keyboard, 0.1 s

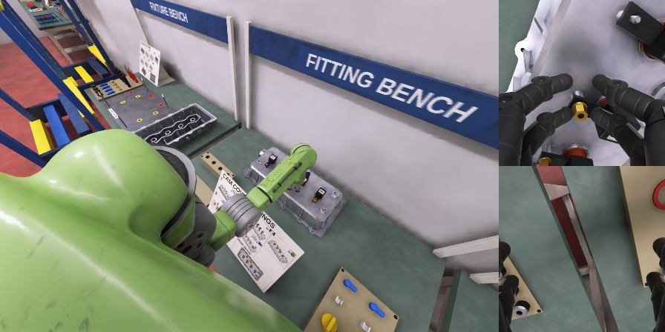R 460 640 -286, 0 100 0, -45 0 89, 126, tips 18 -74 147, 18 74 147, -18 74 147, -18 -74 147. L 219 706 418, 10 99 11, 31 -13 94, 16, tips 18 16 146, 18 -16 147, -18 -16 147, -18 17 146. Base. Head 38 53. Camera 807, 0 80 60, 100 0 0

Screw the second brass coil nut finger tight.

L> f1 s3 k1 q13 l2 x1 ring 0 -1 1
